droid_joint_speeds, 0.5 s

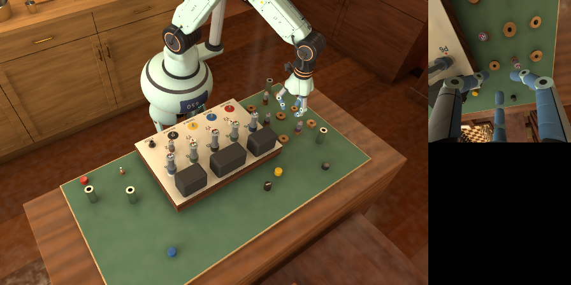R joints -19 19 93 -3 59 -26, 468 159 163, 0 0 -100, 69 72 0, 43, tips 0 -30 147, 26 15 146, -25 15 147. Torso joints 269. Base. Camera 1014 -583 999, -52 38 -77, 57 82 3

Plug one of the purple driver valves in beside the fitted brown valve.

[-0.14, 0.27, -0.12, -0.04, -0.14, 0.21, 0.69, 0.000, 0.000, 0.000, 0.000, 0.000, 0.000, 0.000, 0.000, 0.000, 0.000, 0.000, 0.000, 0.000]
